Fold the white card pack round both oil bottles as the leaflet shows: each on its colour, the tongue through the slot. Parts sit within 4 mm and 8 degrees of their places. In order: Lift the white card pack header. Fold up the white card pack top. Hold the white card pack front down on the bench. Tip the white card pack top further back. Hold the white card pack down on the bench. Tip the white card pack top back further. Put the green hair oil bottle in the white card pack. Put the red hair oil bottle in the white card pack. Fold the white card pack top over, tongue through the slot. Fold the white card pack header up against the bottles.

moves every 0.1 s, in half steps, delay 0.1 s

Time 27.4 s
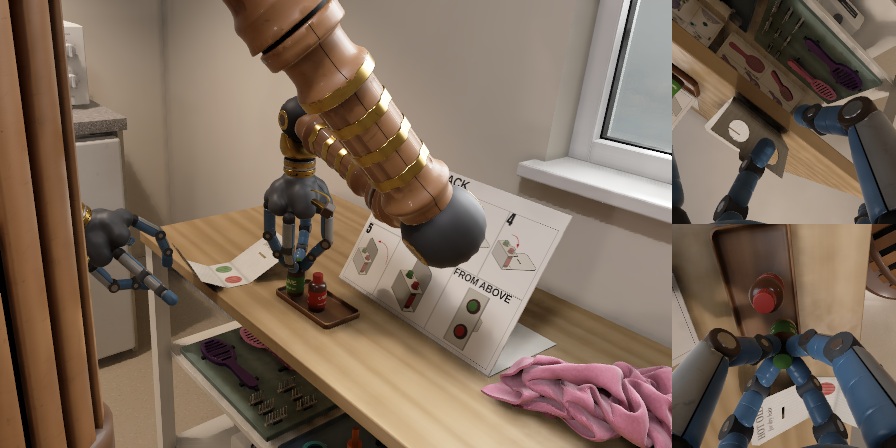C522 R485630519500600500403500523015t500482679i517500679m500516679r482500678e536573429 L414642522560571537440571463035t500528679i646500657m500473679r354500657e320591405

R457452530e534444583
R432468547t500506497i490500495m501490495r509500495e519444609
R419482555t500507496i489500494m501489494r511500494e492458613
R413492560t500508496i488500494m501488494e465482600
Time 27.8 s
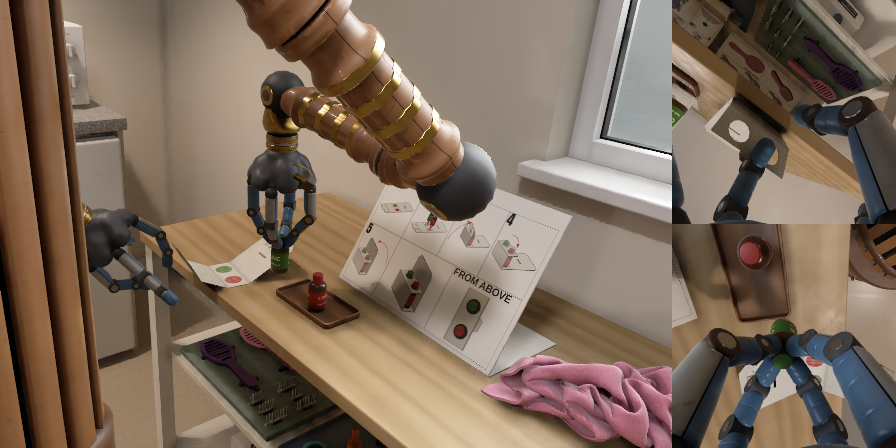C522 R474621527501600500403501523015t500482679i517500679m500516679r482499678e541563446 L414643522560571537440571463035t500528679i646500657m500473679r354500657e320591405

R413496560e448498588
R414498558
R416504557r511501494
R421512554
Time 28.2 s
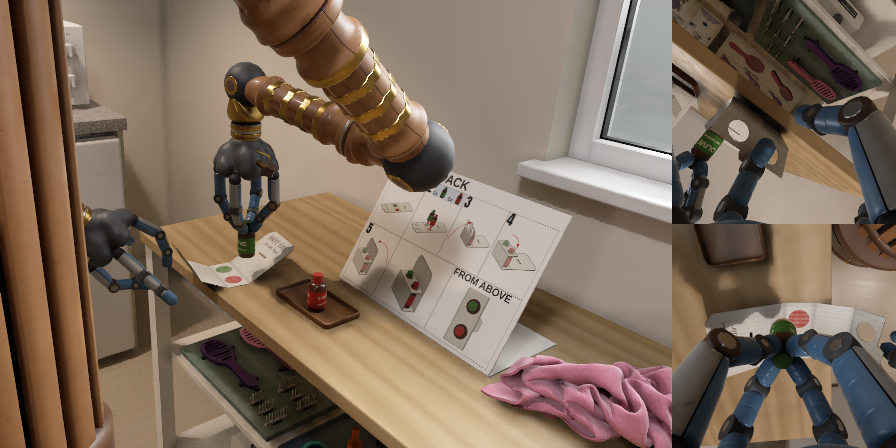C522 R455620541500600499403501523015t500482678i516500679m500516679r482499678e531560467 L414643522560571537440571463035t500528679i646500657m500473679r354500657e320591405

R441530540
R465544522
R487540508
R497526501
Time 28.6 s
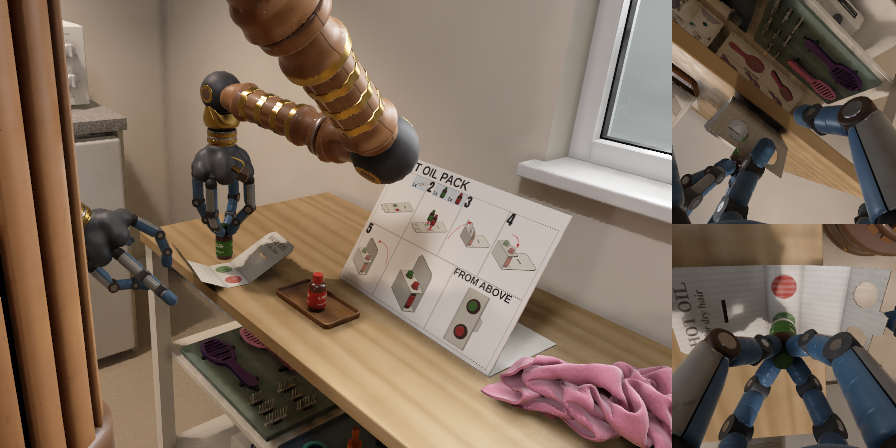C522 R444628549501600499403501523015t500482678i516500679m500516679r482500678e520561477 L414643522560571537440571463035t500528679i646500657m500473679r354500657e320591405

R503512497
hold
hold
R498500499
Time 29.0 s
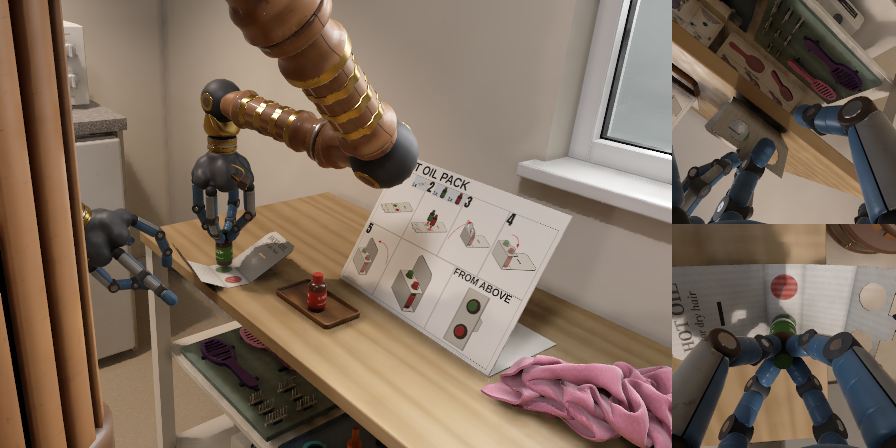C522 R444630549500600500403500523015t500482678i516500679m500516679r482500678e519563476 L414643522560571537440571463035t500528679i646500657m500473679r354500657e320591405

hold
R499504497
R499508496
R500510494
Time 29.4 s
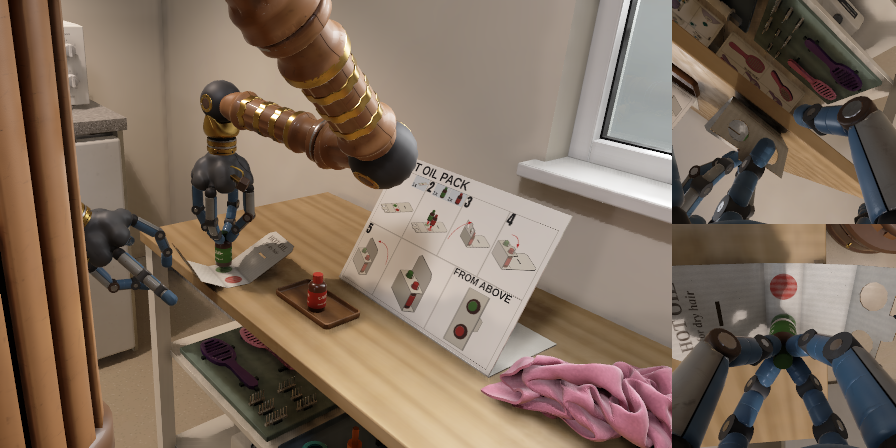C522 R444631549500600500403500523015t500482678i516500679m500516679r482500678e519563476 L414643522560571537440571463035t500528679i646500657m500473679r354500657e320591405

R501510496
R501508498
R499506497
R499502497
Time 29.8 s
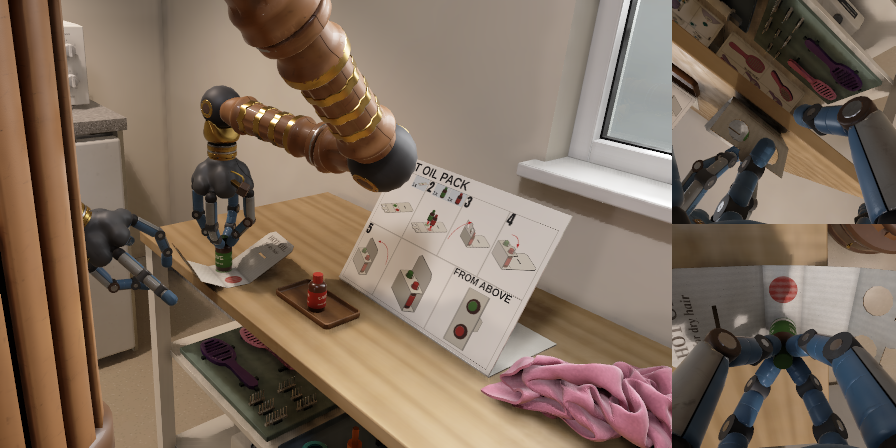C522 R444633548500600500403500523015t500482678i516500679m500516679r482500678e518564475 L414643522560571537440571463035t500528679i646500657m500473679r354500657e320591405

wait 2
Rt500504498i494500497m500494497r506500497
Rt500501500i499500500m500499500r501500500
Rt500499500i501500500m500501500r499500500
Rt500498500i502500500m500502500r498500500
Rt500498499i502500499m500502499r498500499
Rt500497499i503500499m500503499r497500499
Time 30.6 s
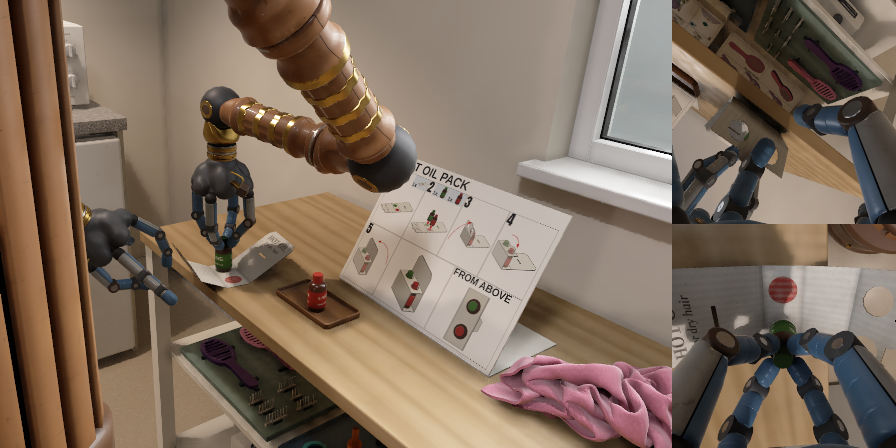C522 R444634548500600500403500523019t500480679i518500679m500518679r480500679e518564475 L414643522560571537440571463035t500528679i646500657m500473679r354500657e320591405

Rt500494500i507500500m500507500r494500500
Rt500496500
Rt500497501r497500501
Ri502500500m500502500
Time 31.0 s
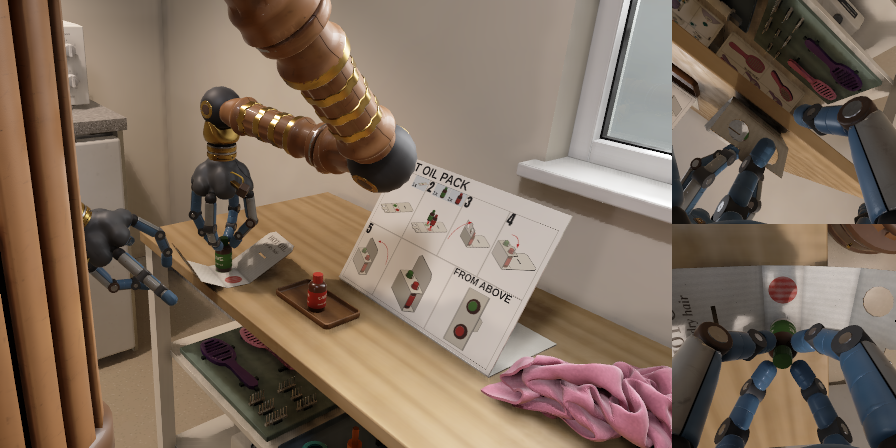C522 R444634548500600500403500523030t500475678i524500679m500524679r475500678e518564475 L414643522560571537440571463035t500528679i646500657m500473679r354500657e320591405

hold
hold
R501490498t500495500i505500500m500505500r495500500e504492508
R501478498t500490500i510500500m500510500r490500500
R506462494
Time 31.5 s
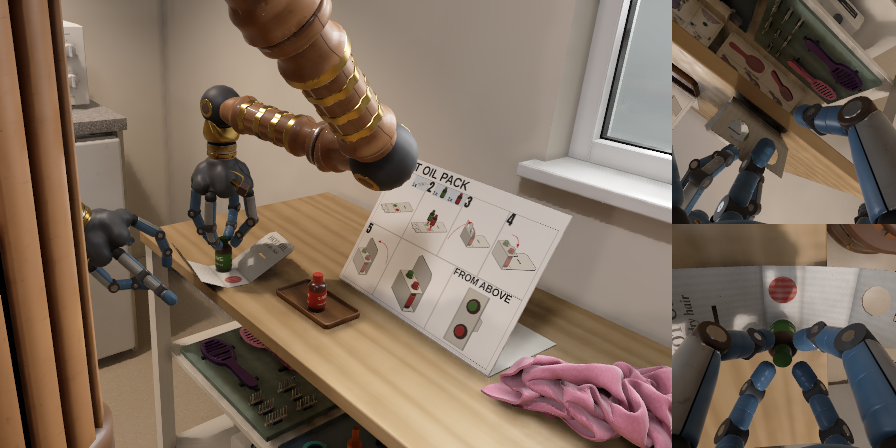C522 R444632548500600500403500523036t500472679i527500679m500528679r472500679e519563476 L414643522560571537440571463035t500528679i646500657m500473679r354500657e320591405

R515450486
R540456469i503500500m500503500
R564472452
R576486441e560498433
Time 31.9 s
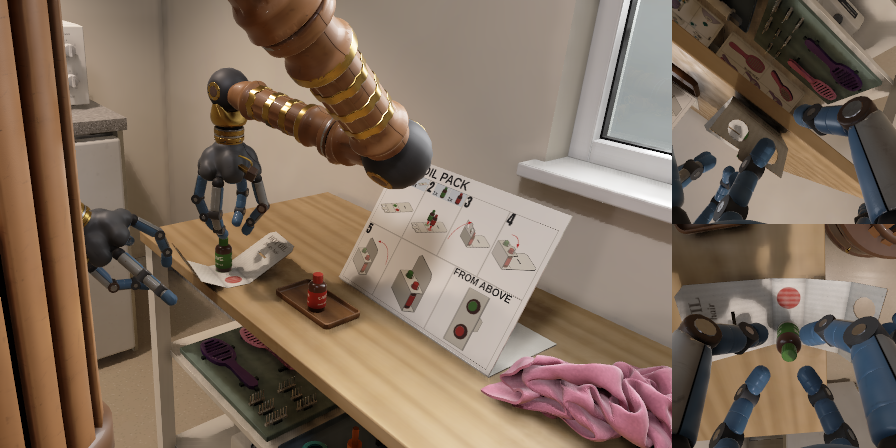C522 R450623544500600501403500523052t500464679i535500679m500535679r465500679e524562473 L414643522560571537440571463035t500528679i646500657m500473679r354500657e320591405

R579496438
R581500440
R581500440
R581500440
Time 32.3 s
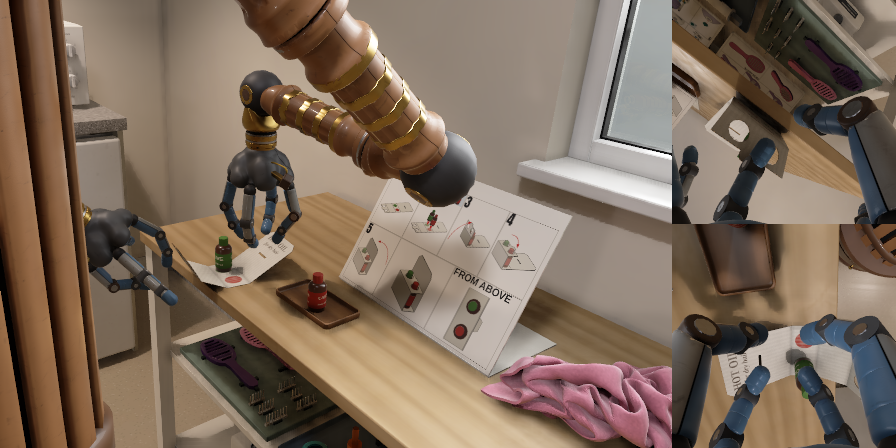C522 R468622531500600501403499523052t500464679i536500679m500536679r464500679e537562456 L414642522560571537440571463035t500528679i646500657m500473679r354500657e320591405

R579500438
R579500439
R576500443
R565498450
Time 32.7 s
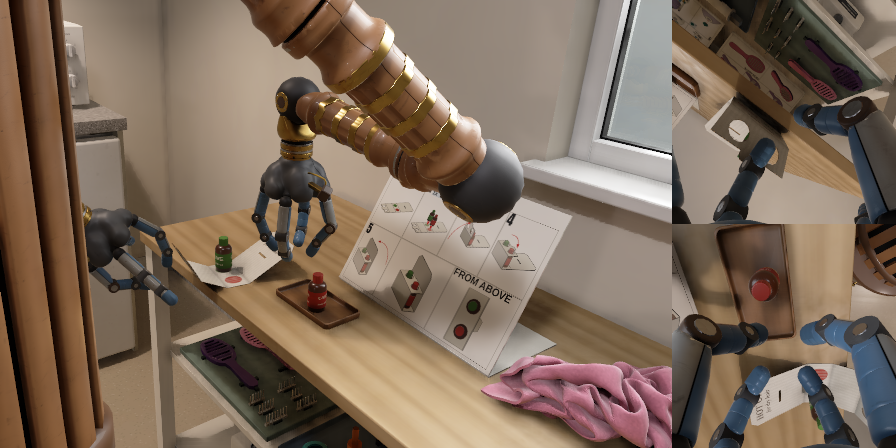C522 R485623518500600501403499523052t500464679i536500679m500536679r464500679e547559437 L414642522560571537440571463035t500528679i646500657m500473679r354500657e320591405

R552498458
R535498471498502499500
R520500483
hold
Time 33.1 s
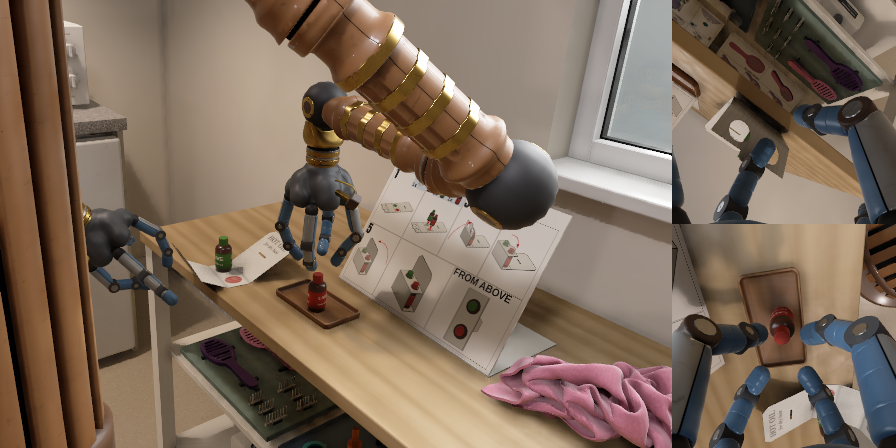C522 R496623510500600501403499524052t500464679i536500679m500536679r464500679e553556423 L414642522560571537440571463035t500528679i646500657m500473679r354500657e320591405

R501498498
hold
hold
R498510499t500504500i497500500m500497500r503500500
R497522501t500506500i495500500m500495500r505500500
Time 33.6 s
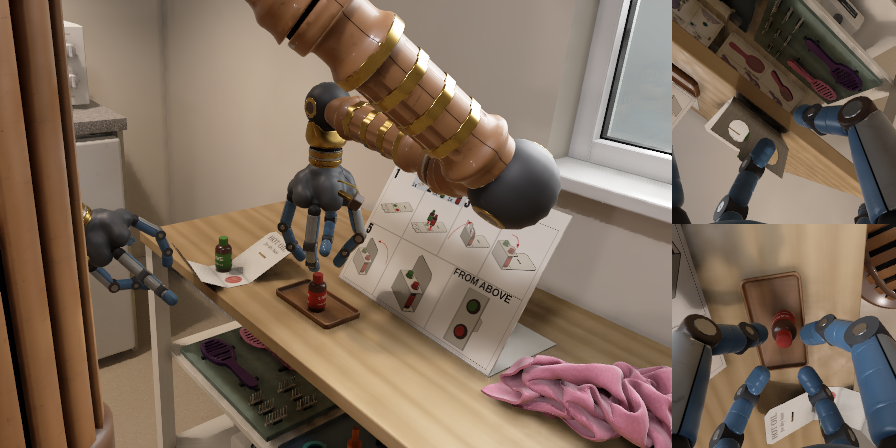C522 R497623509500600500403500524052t500464679i536500679m500536679r464500679e553555422 L414643522560571537440571463035t500528679i646500657m500473679r354500657e320591405

R497532501t500506500r505500500
R496534501t500506500i495500500m500495500r505500500
R496530499t500506500i495500500m500495500r505500500
R499522497t500506500i495500500m500495500r505500500
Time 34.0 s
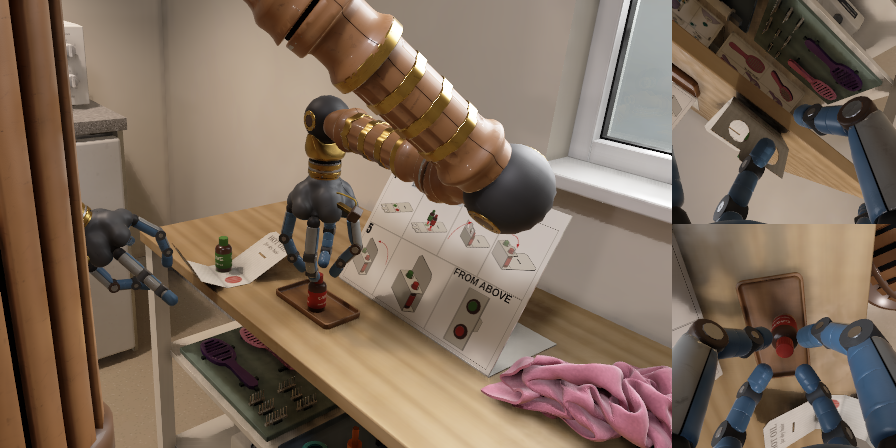C522 R496629510500600500403500524040t500471679i531500679m500531679r469500679e552557422 L414643522560571537440571463035t500528679i646500657m500473679r354500657e320591405

R498512499t500506500i495500500m500495500r506500500
R498506499t500506500i495500500m500495500r506500500
Rt500506500i495500500m500495500r506500500
Rt500506500i494500500m500494500r506500500
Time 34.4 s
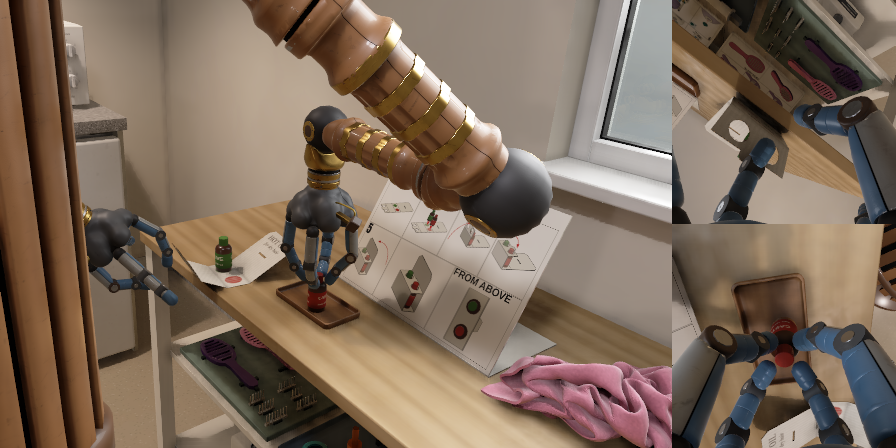C522 R496633510500600500403500524027t500479679i525500679m500525679r476500679e551558422 L414642522560571537440571463035t500528679i646500657m500473679r354500657e320591405

Rt500506500i494500500m500494500r506500500
Rt500506499i494500499m500494499r506500499
Rt500501499i494500499m500499499r507500499
Rt500503498i498500498m500496498r503500498
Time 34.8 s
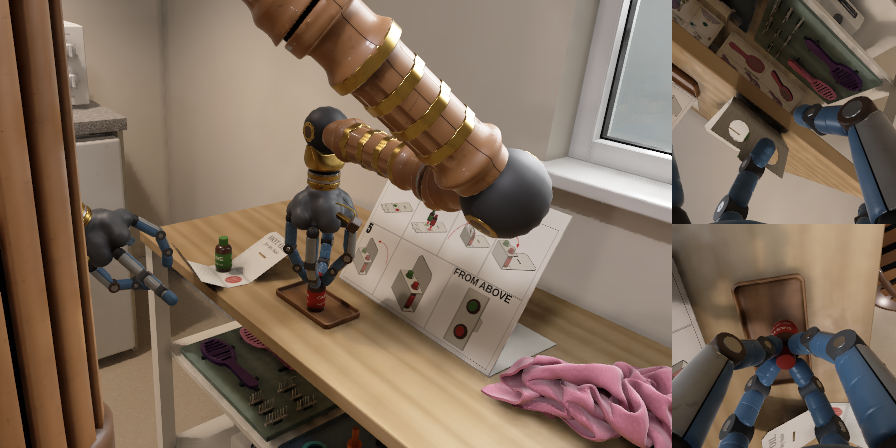C522 R496633510500600500403500524016t500484680i519500679m500520680r482500680e551558422 L414643522560571537440571463035t500528679i646500657m500473679r354500657e320591405

Rt500506497i494500497m500492496r507500496
Rt500510496i489500494m500487494r511500494
Rt500510495i487500493m500486493r513500493
Rm500486493
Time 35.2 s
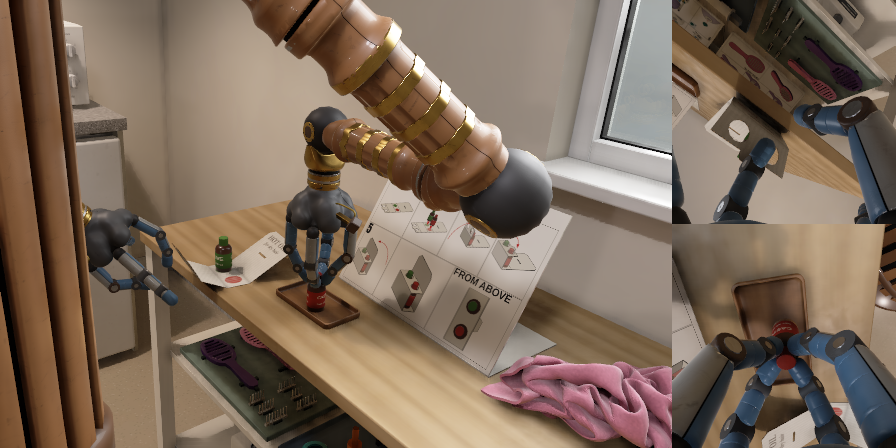C522 R496633510500600500403500524015t500485679i518500679m500520679r483500679e551558421 L414643522560571537440571463035t500528679i646500657m500473679r354500657e320591405

hold
R496498499
hold
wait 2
R498486499
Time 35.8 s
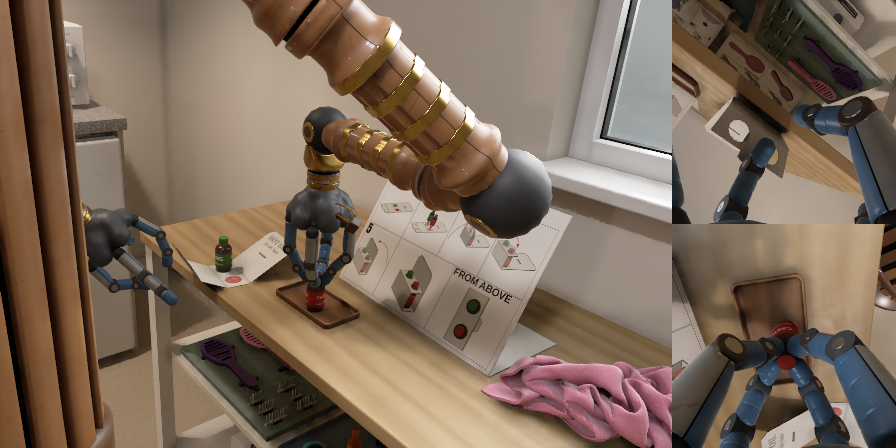C522 R496633510500600500403500524014t500486679i518500679m500520679r484500679e551558422 L414643522560571537440571463035t500528679i646500657m500473679r354500657e320591405

R498474499
R491456503
R477442512
R449450527
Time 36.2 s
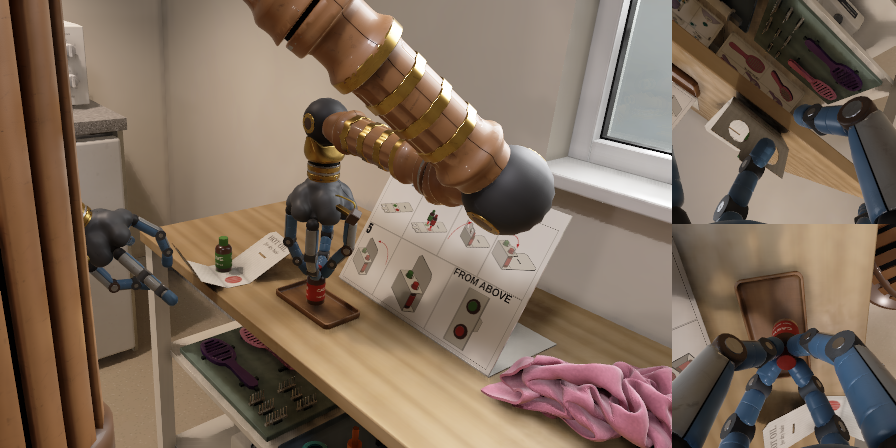C522 R496628510500600500403500524014t500486679i518500679m500520679r484500679e552557423 L414642522560571537440571463035t500528679i646500657m500473679r354500657e320591405

R422470544
R409488552
R407496554
R405498553
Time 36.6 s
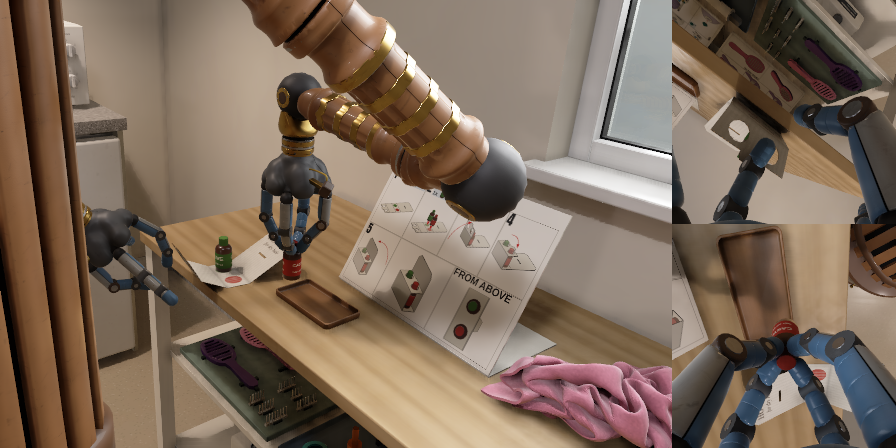C522 R481620519500600500403500524014t500486679i518500679m500520679r484500679e547559439 L414643522560571537440571463035t500528679i646500657m500473679r354500657e320591405

R407498552
R409502552
R414510550
R433528537
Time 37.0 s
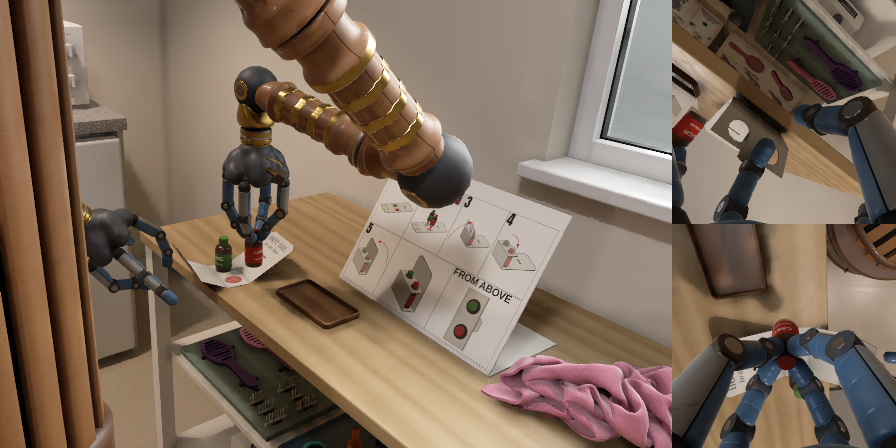C522 R461621531500600499403500524014t500486679i518500679m500520679r484500679e534563459 L414643522560571537440571463035t500528679i646500657m500473679r354500657e320591405

R459544522
R482540509
R497526501
R503512499
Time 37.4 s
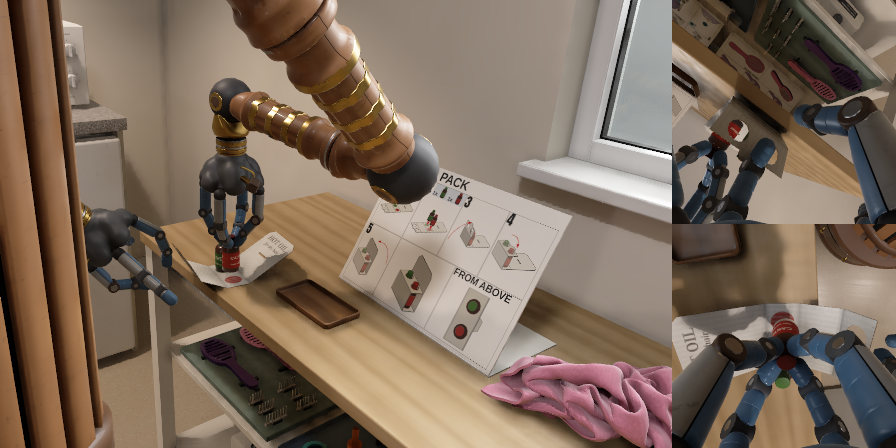C522 R450629537500600499403501524014t500486679i518500679m500520679r484500679e525565466 L414643522560571537440571463035t500528679i646500657m500473679r354500657e320591405

hold
hold
hold
Ri489500494r512501493
